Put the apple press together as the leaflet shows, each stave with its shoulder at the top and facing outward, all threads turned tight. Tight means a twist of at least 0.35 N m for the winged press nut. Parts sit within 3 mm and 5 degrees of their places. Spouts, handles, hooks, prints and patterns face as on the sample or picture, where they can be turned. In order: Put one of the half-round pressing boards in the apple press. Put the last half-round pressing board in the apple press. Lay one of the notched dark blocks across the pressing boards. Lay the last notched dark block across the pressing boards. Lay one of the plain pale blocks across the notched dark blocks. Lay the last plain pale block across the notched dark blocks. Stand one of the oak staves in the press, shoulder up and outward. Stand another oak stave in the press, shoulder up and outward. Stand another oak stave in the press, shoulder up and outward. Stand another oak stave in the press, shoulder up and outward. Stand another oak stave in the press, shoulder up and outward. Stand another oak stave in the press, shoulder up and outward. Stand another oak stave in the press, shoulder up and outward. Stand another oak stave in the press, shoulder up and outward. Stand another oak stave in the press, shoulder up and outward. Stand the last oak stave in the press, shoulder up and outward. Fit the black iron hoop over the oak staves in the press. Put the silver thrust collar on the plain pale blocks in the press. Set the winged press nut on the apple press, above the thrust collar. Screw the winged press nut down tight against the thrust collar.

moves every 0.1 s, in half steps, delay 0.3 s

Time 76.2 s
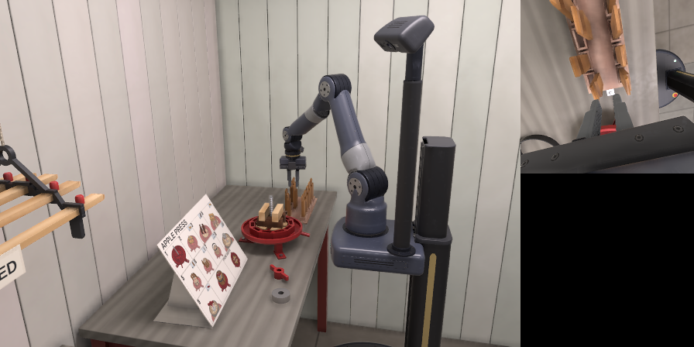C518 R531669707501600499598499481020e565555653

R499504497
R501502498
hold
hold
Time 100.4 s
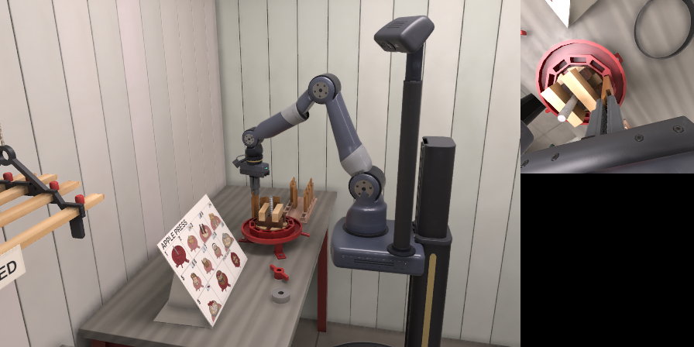C518 R491659660500600500417500555005e554552631

R501506498
R502510501
R500512500
R501512498
R501512496
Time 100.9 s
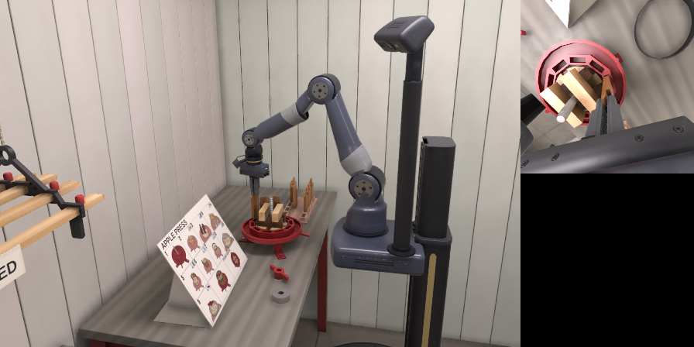C518 R491659660500600500417500555005e554552631

R501512498
R499512497
R499510497
R501510498
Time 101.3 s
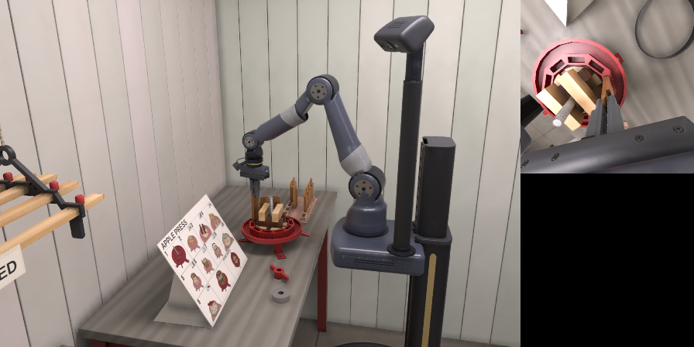C518 R491662661500600500417500555005e553553632

R501512498
R501512498
R501512498
R501512498
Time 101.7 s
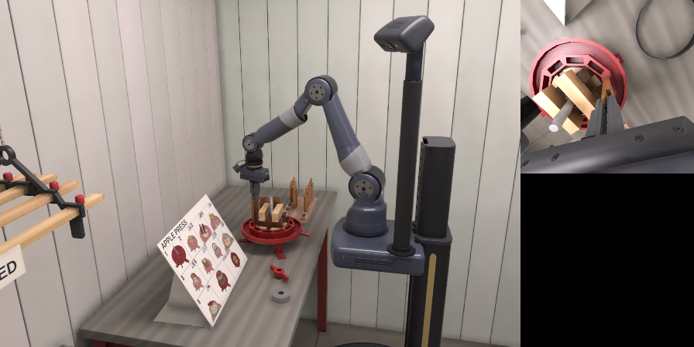C518 R491664661500600500417500555005e551554632

R501512498
R499510496
R499508496
R501506498
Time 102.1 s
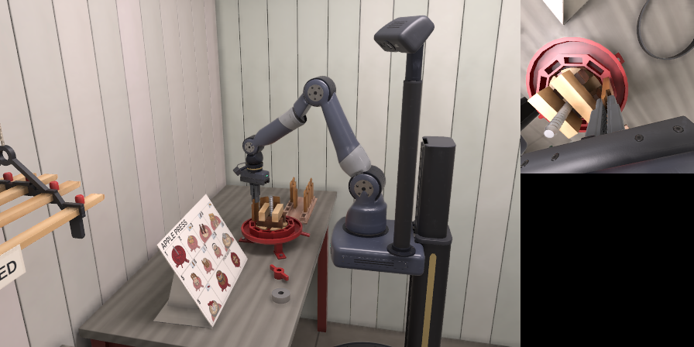C518 R491667661500600500417500555005e550554633

hold
hold
R501500498
R501500498500500500515
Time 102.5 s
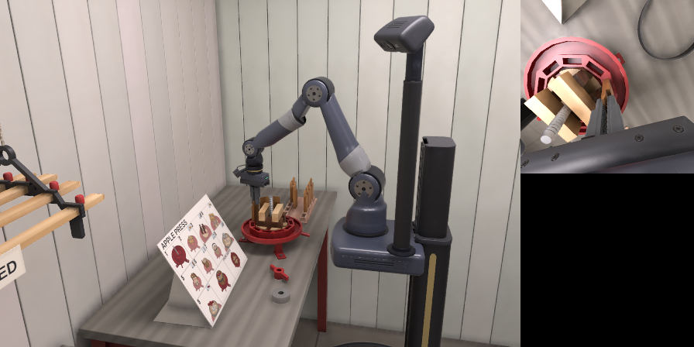C518 R491668660500600500417500555005e549555633

hold
hold
hold
R499498497
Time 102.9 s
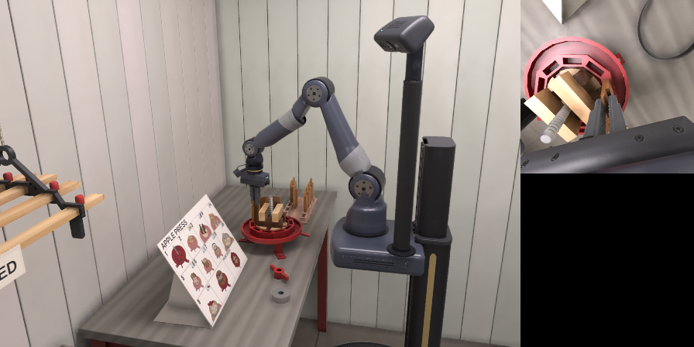C518 R491668661500600499417500555013e549555633

R501488498
R501476498
R501456498
R504442499
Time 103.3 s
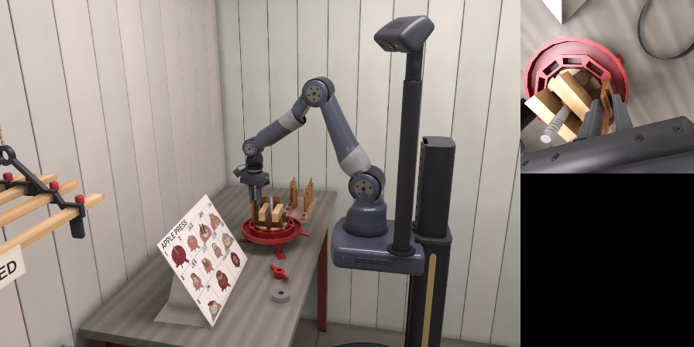C518 R491668661500600499417500555020e549555633

R517446512500496500500
R533464531500494500500
R555490554500492500500
R570512570501488498500
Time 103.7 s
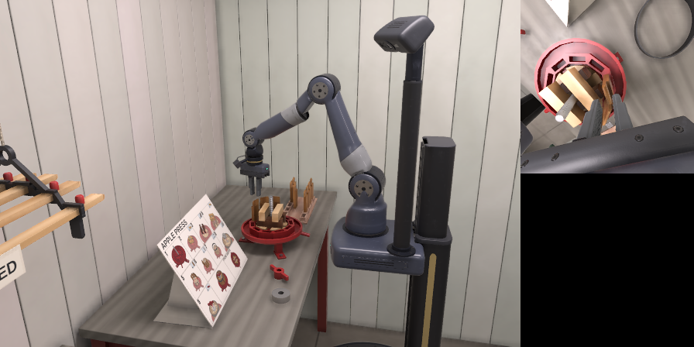C518 R492658661500600499416500555020e554552631

R578524579501486498500
R581528581502488501500
R583528581502488501500
R583528581501486498500
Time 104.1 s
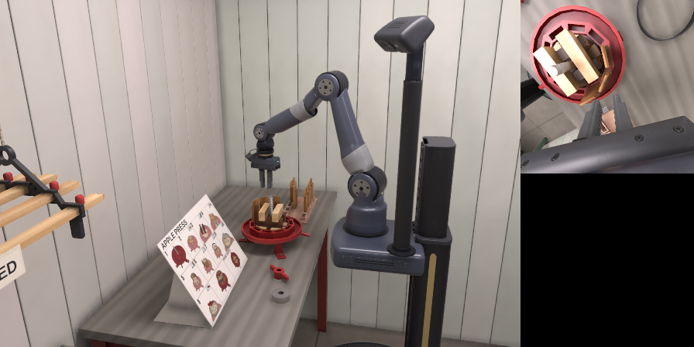C518 R504657674500600499413501548020e561550634

R584528584501486498500
R582526583503486499500
R582528583503486499500
R581528583501488498500
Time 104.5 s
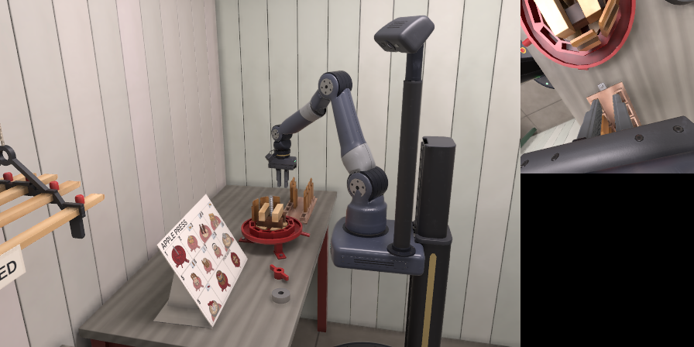C518 R522663693500600499408500539020e565551641

R572530571501490498500
R557530555502490501500
R534524534
R517516517501498498500
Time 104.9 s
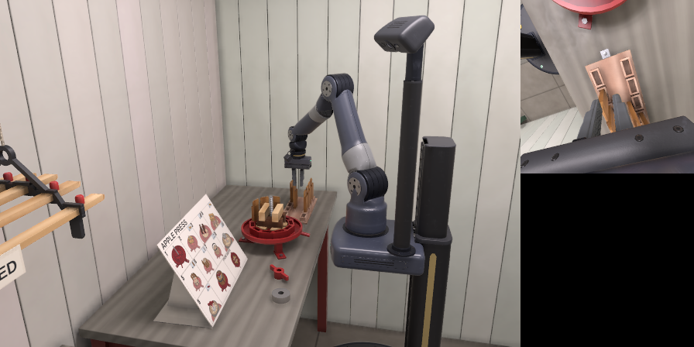C518 R539669711500600499405501531020e569554652

R505508504501498498500
R500504500
hold
hold
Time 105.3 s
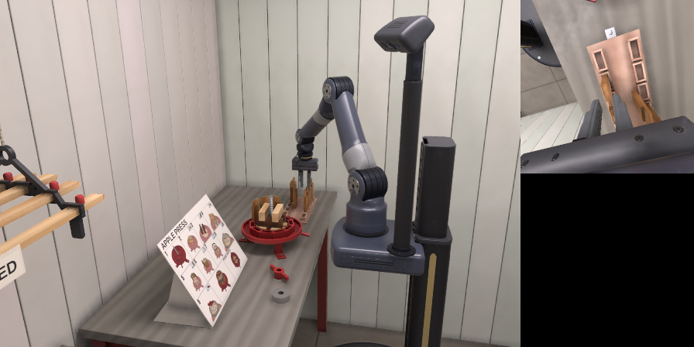C518 R546673717500600499404501527020e571557659

R499500497
hold
R499502497
R499508497
R499516497
R499526497
R499532497
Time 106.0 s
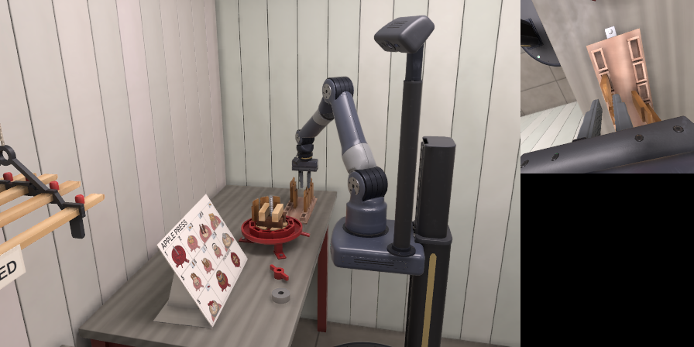C518 R546674718500600499404500526020e571558660

R499530497
R501520498
R501510498
hold
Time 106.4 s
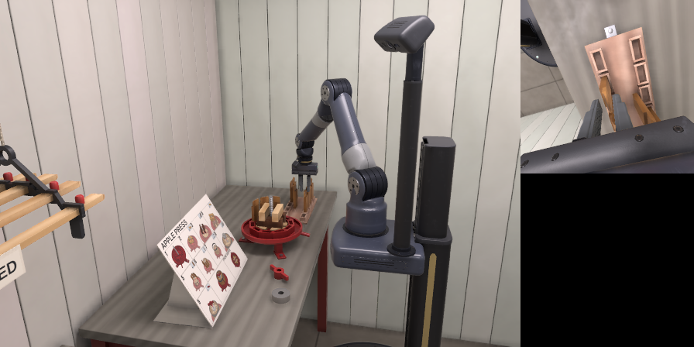C518 R546679717500600499404500526020e569560663

hold
R501500498500500500480
hold
hold
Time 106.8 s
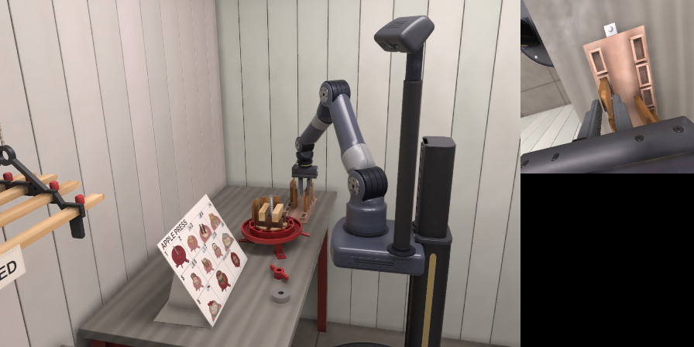C518 R546682718500600499404500526020e569561664

hold
hold
hold
R499490497
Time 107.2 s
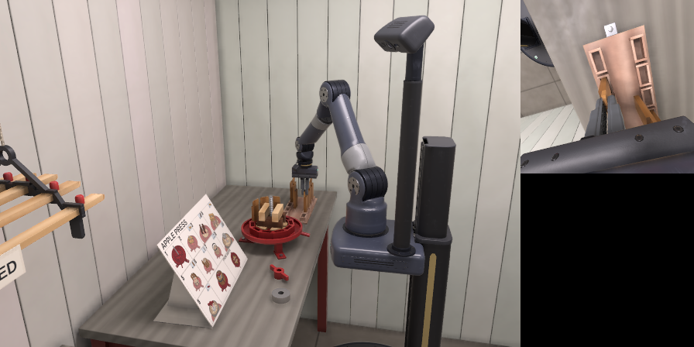C518 R546682718500600499404500526005e569561664

R498478495502502501500
R493462489502510501500
R484450479500524500500
R469440463498544499500
R455436449500562500500
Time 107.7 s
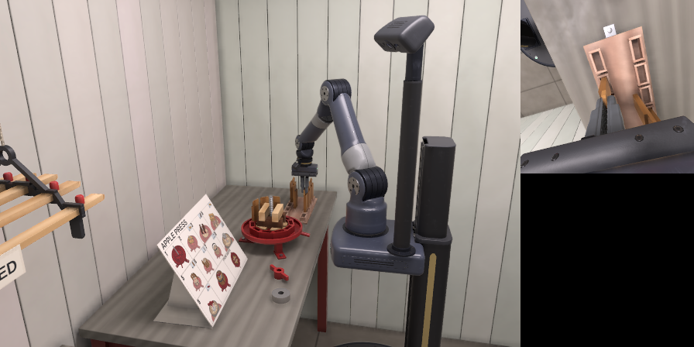C518 R546679717500600500404500528005e569560663

R448434438500574500500
R446434438500578500500
R443432435500582500500
R443434435499582502500
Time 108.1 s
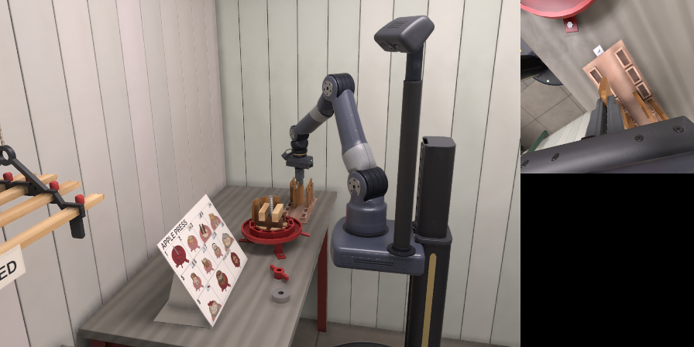C518 R538666709500600500420500560005e570554652

R445434435499580502500
R445436435497580501500
R445436435497580501500
R445434435500582500500
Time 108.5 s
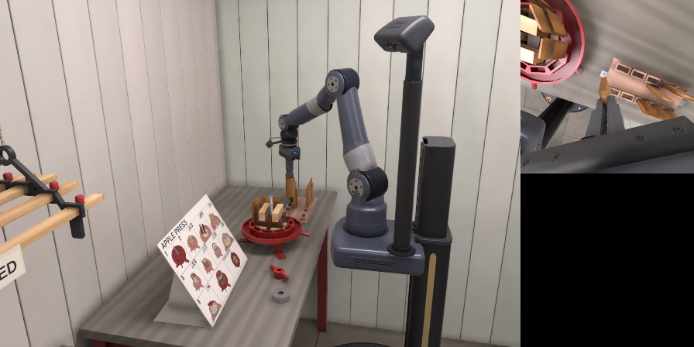C518 R526651695500600500469500595005e571549639

R444438437500580500500
R443444435499580502500
R440464431499582502500
R438486426500582500500
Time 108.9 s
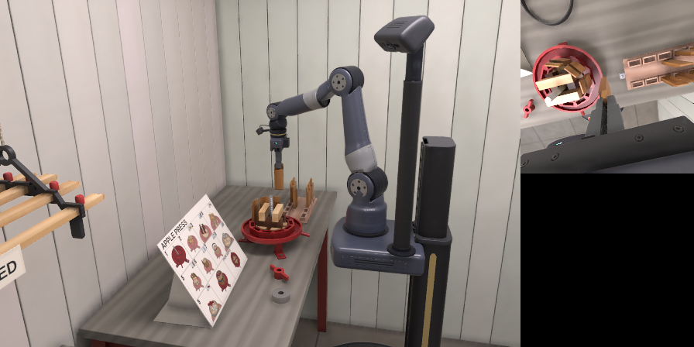C518 R514637682501600500528499596005e573546630

R433508422498582499500
R431524422499580502500
R434534425499576502500
R444542433499568502500
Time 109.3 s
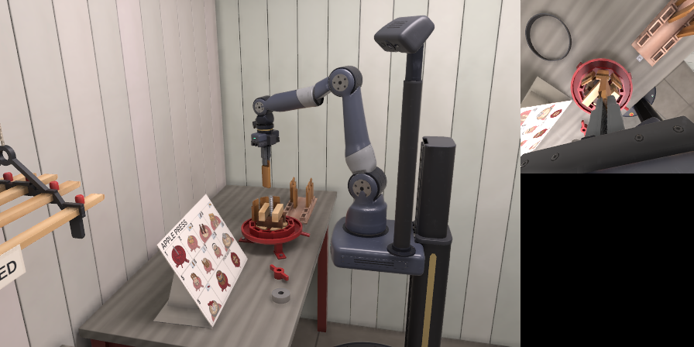C518 R501630667501600501578499563005e571546626

R462556452499550502500
R482570468499532502500
R497580484499516502500
R506582496
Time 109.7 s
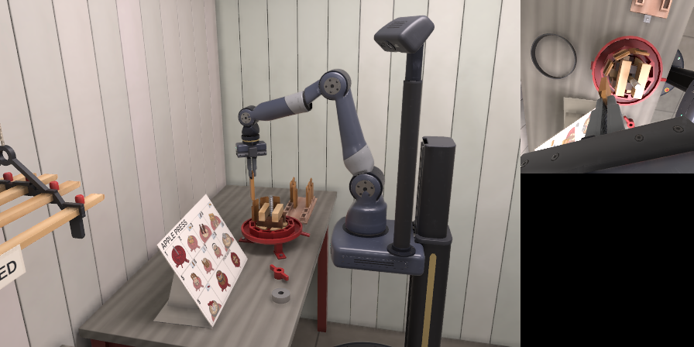C518 R488638652501600500599499515005e562548625

R507562498
R505538498
R503518497
R503510499
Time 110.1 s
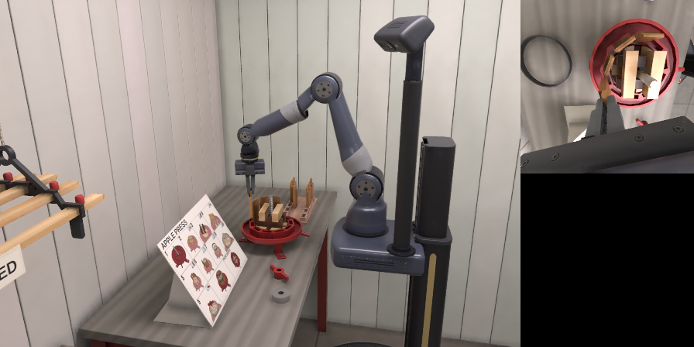C518 R487655649500600500600500505005e555551626

hold
hold
hold
R501500498
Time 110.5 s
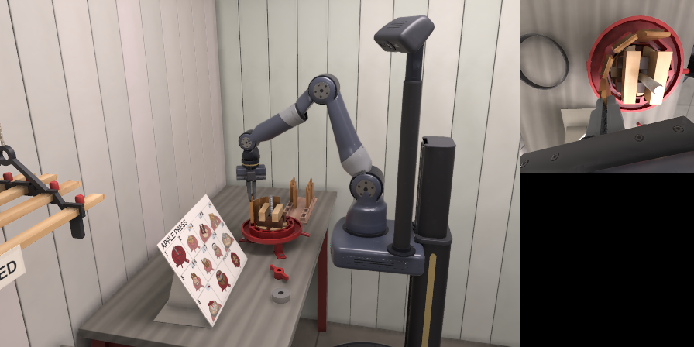C518 R488659649500600500600500505005e553552627

R500504500
R502508501
R502512501
R501512498
R501512498
R501510498
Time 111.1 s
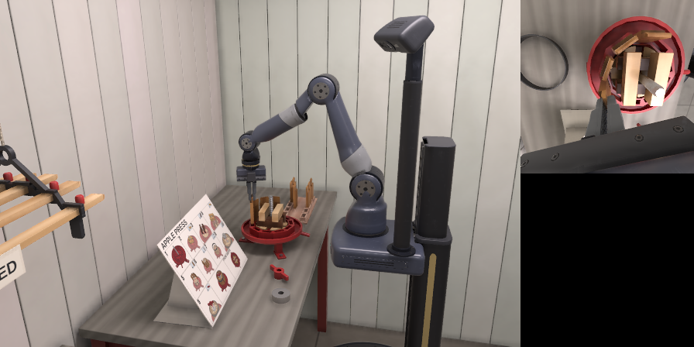C518 R488660650500600500600500505005e553552627

R501512498
R499512497
R499512497
R501512498
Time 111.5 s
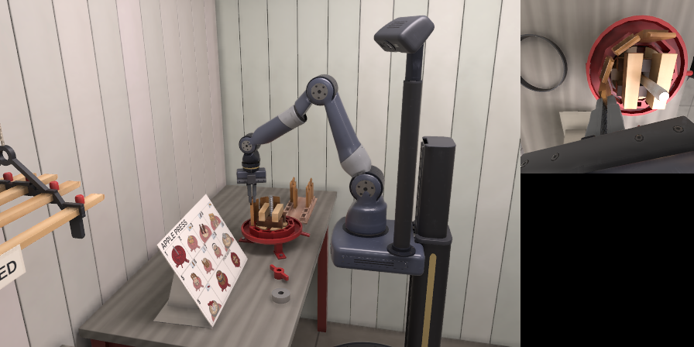C518 R488662650500600500600500505005e552553627

R501510496
R501510498
R501512498
R501512498
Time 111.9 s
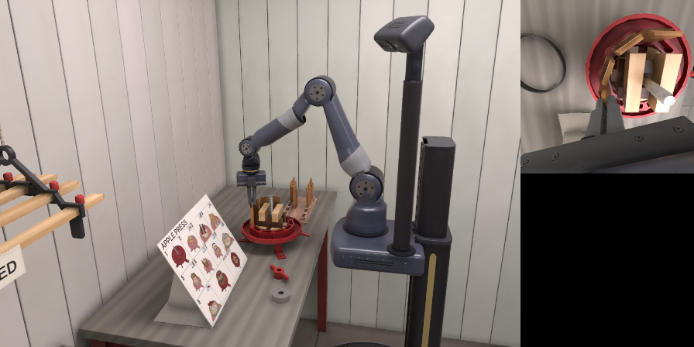C518 R488665650500600500600500505005e550553628

R499510497
R499510497
R501508498
hold
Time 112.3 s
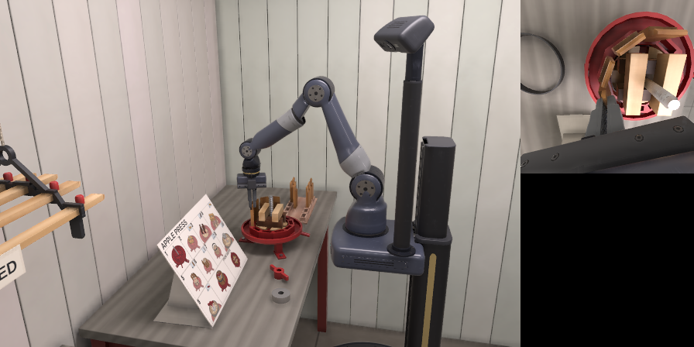C518 R488667650500600500600500505005e549554628

hold
hold
hold
R501502498500500500515
hold
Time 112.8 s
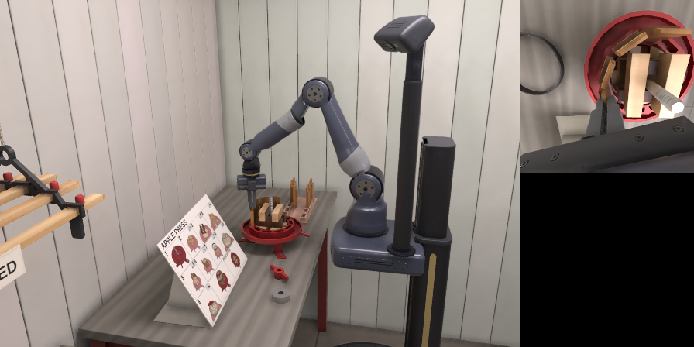C518 R488669650500600500600500505005e548554629

hold
hold
R499494496
R499482496
R501464498
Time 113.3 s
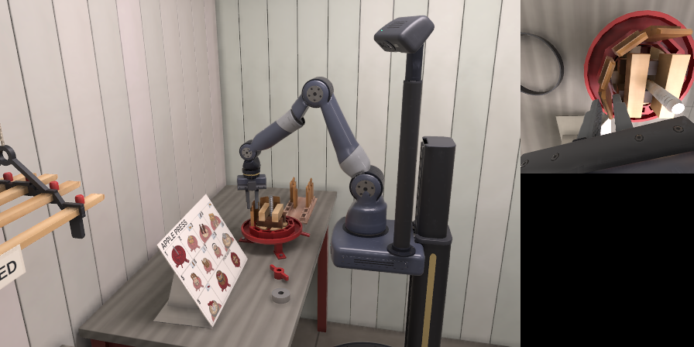C518 R488669650500600500600500505020e548555629

R502444501
R511440510500502500500
R525452530501504498500
R543476556501506498500
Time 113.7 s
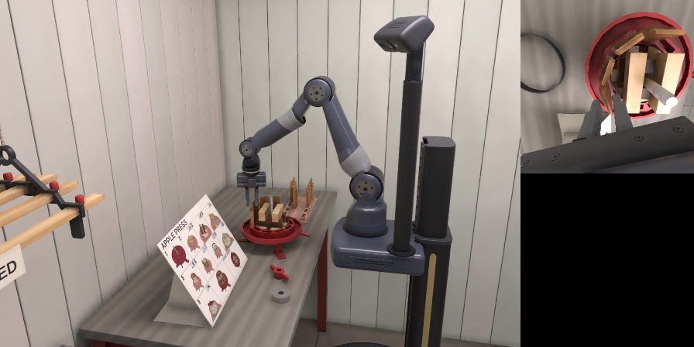C518 R488665650500600500600500505020e550553628

R561502578500508500500
R573518592500510500500
R577522598502512501500
R579524599503512499500
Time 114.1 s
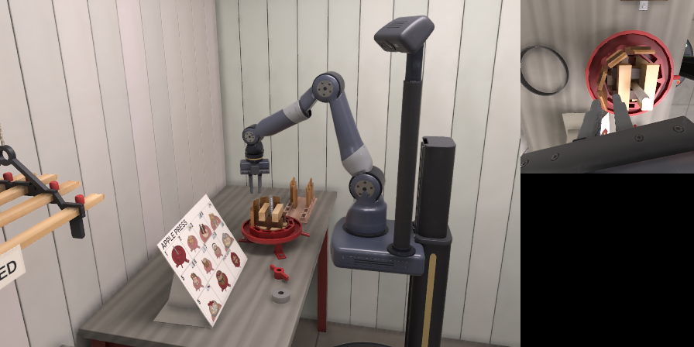C518 R493655657500600500600500502020e558550628

R578524601503512499500
R580524602500512500500
R578524601500512500500
R578524601503512499500
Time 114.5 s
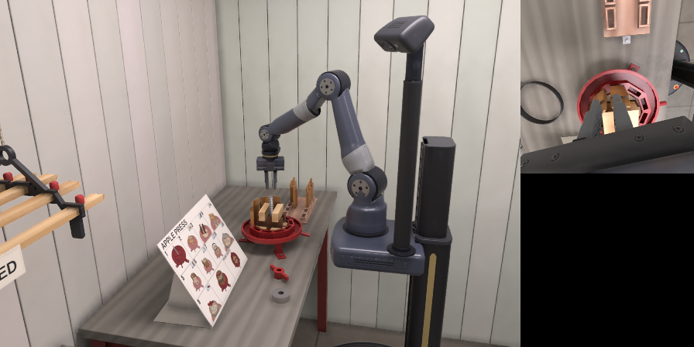C518 R509659678500600500600500494020e563550635

R577524598503510499500
R579524599501510498500
R578524601501512498500
R571524592503512499500
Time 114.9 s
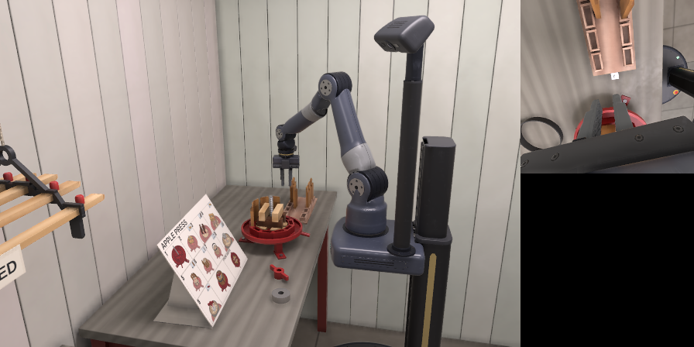C518 R526664700500600499599500485020e566553647

R562526580502510501500
R546526559502506501500
R527522536501504498500
R510514512
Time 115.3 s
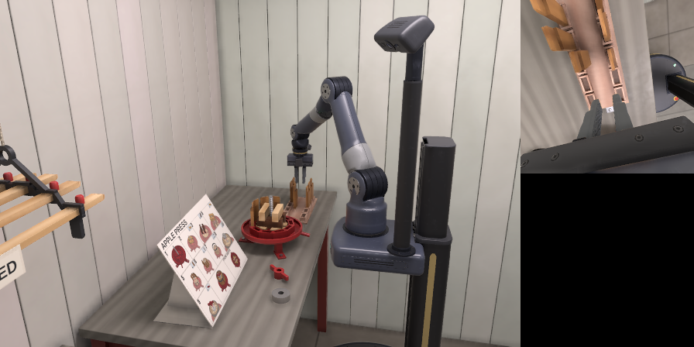C518 R543669722500600499597500477020e570558660

hold
R501502498
hold
hold
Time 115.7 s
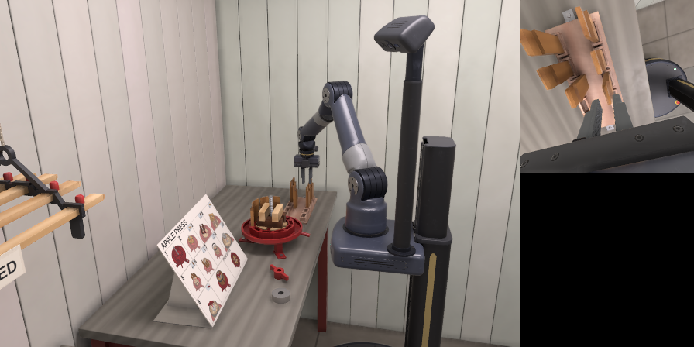C518 R549674731500600499596500473020e571563667

R499500497
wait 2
R500508500
R502516501
R502526501
R501530498
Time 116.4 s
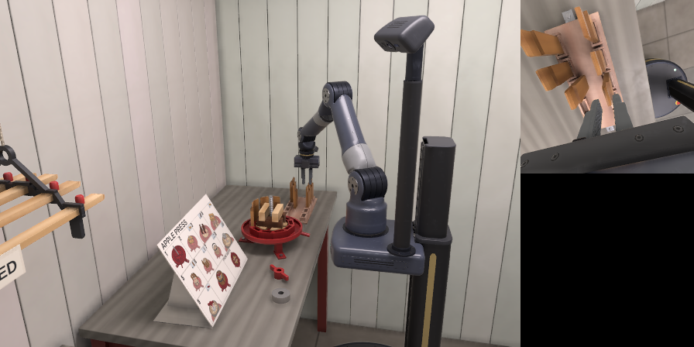C518 R549674731500600500596500473020e571563668

R499528497
R499520497
R501510498
R501502498
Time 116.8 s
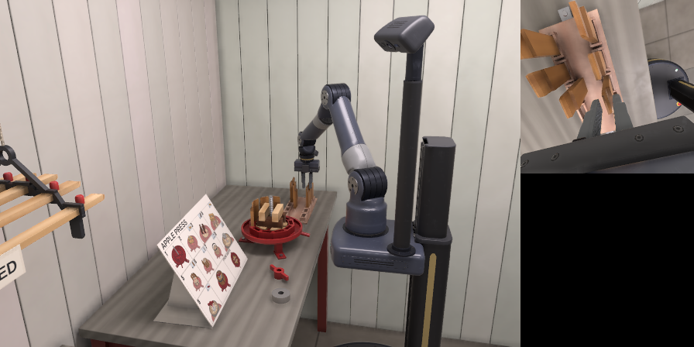C518 R550680731500600499596499473020e571565670

R501500498502500501480
hold
hold
hold
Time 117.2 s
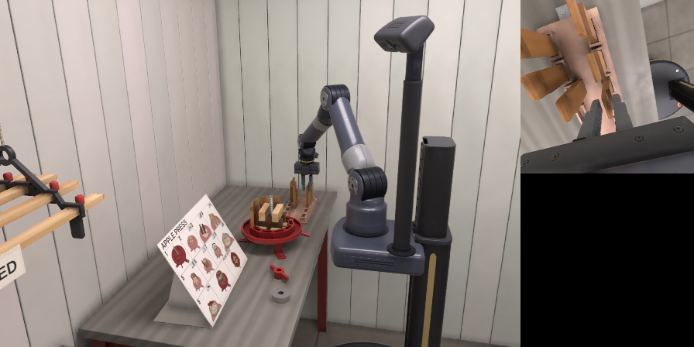C518 R550682731500600500596500473020e570566671

hold
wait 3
R499490497
R499478497500498500500
R493464491500490500500
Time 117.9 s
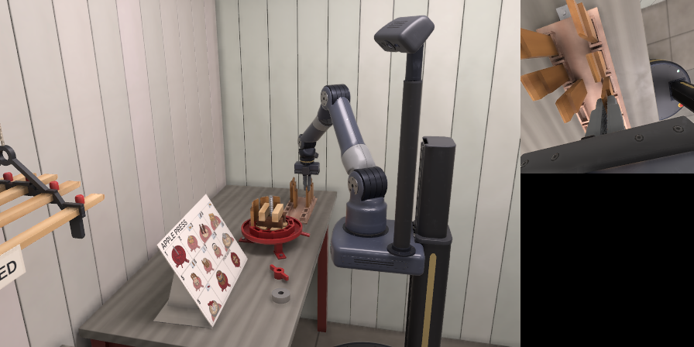C518 R550682731500600500596500473005e570566671

R483454481500476500500
R470450466500454500500
R459450455498436499500
R451450448498426499500
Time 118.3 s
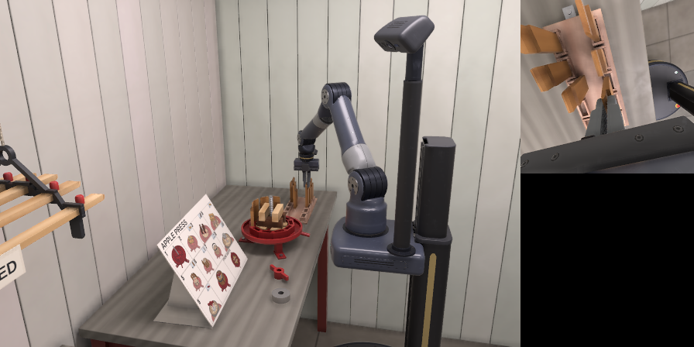C518 R549676730500600500598500479005e571564669

R448452445500422500500
R447452442500420500500
R447452442500420500500
R448452443500422500500
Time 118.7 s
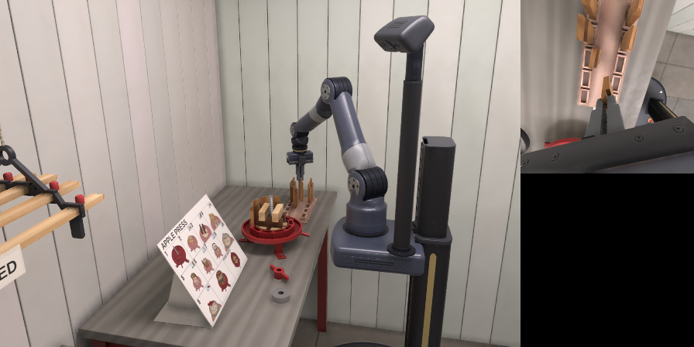C518 R539665721500600500596500527005e569558660

R447452442500420500500
R447452442498418499500
R448454445498420499500
R446452444500420500500
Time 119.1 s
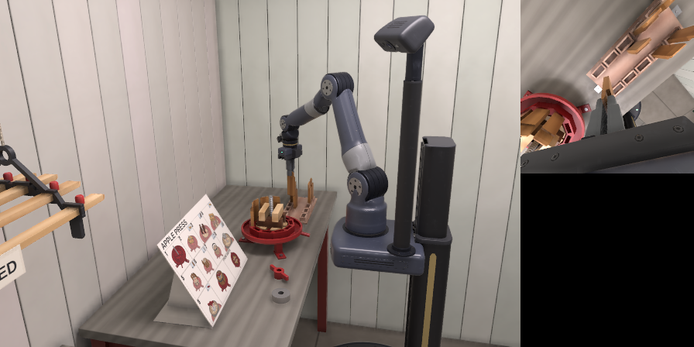C518 R528655709500600500564500577005e568553649

R447452442500420500500
R447452442500418500500
R448452445500420500500
R447450442500418500500
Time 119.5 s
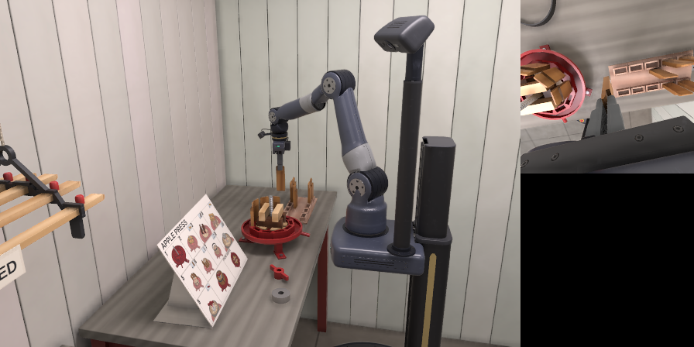C518 R516644697500600500508500600005e567550640

R448454443498420499500
R454464441498420499500
R458476434500420500500
R468492424499420502500
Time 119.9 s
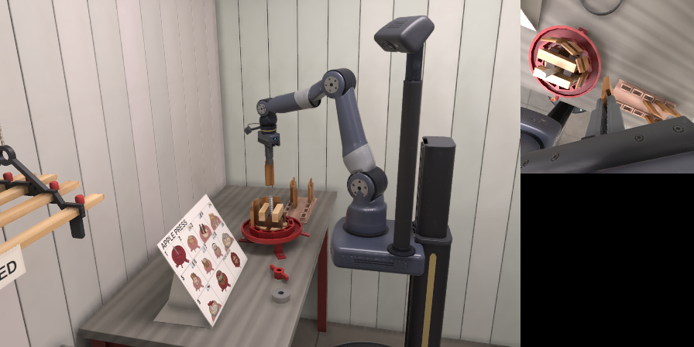C518 R505634685501600500449500586005e567548634

R476506419497420501500
R481516417500420500500
R483520413500418500500
R483520411500418500500
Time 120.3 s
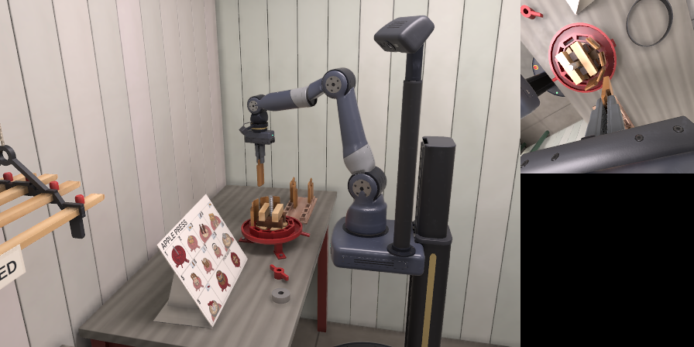C518 R497630670500600500409500542005e566547629

R483520413498420499500
R483524419498426499500
R486530427500432500500
R492548446500448500500
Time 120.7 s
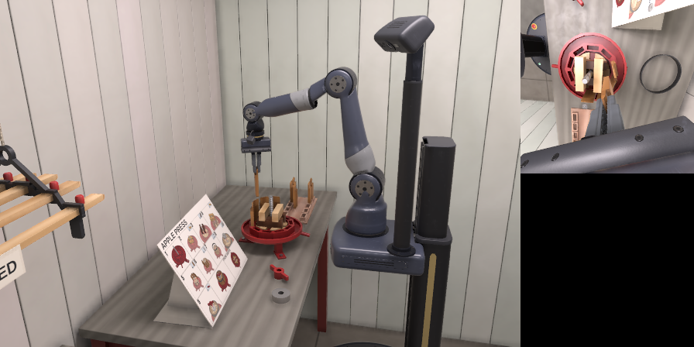C518 R493634652501600500402501481005e567547624

R499566468498468499500
R504578489498486499500
R506580500
R507564505
